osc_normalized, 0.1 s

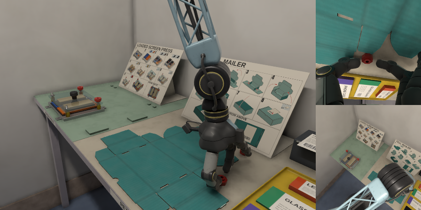R 158 -698 19, -6 -17 -98, 77 -63 6, 38, tips 0 -32 158, 30 124 157, 0 29 160, -30 125 157. Base. Camera -362 -499 435, 93 -3 -37, -3 -100 1

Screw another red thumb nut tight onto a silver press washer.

[-0.001, 0.001, -0.024, 0.000, 0.000, 0.000, 0.51, 0.000, 0.000, 0.000, 0.000, 0.000, 0.000, 0.000, 0.000, 0.000, 0.000, 0.000, 0.000, 0.000, 0.000, 0.000]
